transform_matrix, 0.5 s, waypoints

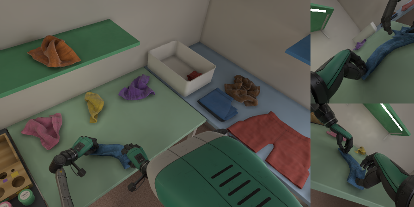R 461 -67 47, 54 -2 -84, 84 -6 54, 42, tips 15 17 125, 21 75 125, 4 75 125, -13 75 122, -28 77 109. L 613 16 20, 15 -49 -86, -27 82 -51, 0, tips 15 -40 124, 21 -53 125, 4 -53 125, -13 -49 122, -28 -50 109. Base. Camera 9 265 1015, 48 -50 -72, -65 -75 9
right matrix: 0.060 0.837 0.544 0.461 0.998 -0.056 -0.024 -0.067 0.011 0.544 -0.839 0.047; gripper: 0.042; thumb: 0.015 0.017 0.125; index: 0.021 0.075 0.125; middle: 0.004 0.075 0.125; ring: -0.013 0.075 0.122; little: -0.028 0.077 0.109
left matrix: -0.952 -0.266 0.152 0.613 -0.307 0.817 -0.489 0.016 0.006 -0.512 -0.859 0.020; gripper: 0.000; thumb: 0.015 -0.040 0.124; index: 0.021 -0.053 0.125; middle: 0.004 -0.053 0.125; ring: -0.013 -0.049 0.122; little: -0.028 -0.050 0.109
base: 0.000 0.000 0.000

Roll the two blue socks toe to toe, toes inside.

right matrix: 0.057 0.703 0.709 0.447 0.998 -0.046 -0.034 -0.066 0.009 0.709 -0.705 0.051; thumb: 0.015 0.018 0.124; ring: -0.013 0.076 0.122
left matrix: -0.952 -0.267 0.152 0.613 -0.307 0.817 -0.489 0.016 0.006 -0.512 -0.859 0.019; thumb: 0.015 -0.038 0.124; ring: -0.013 -0.048 0.122
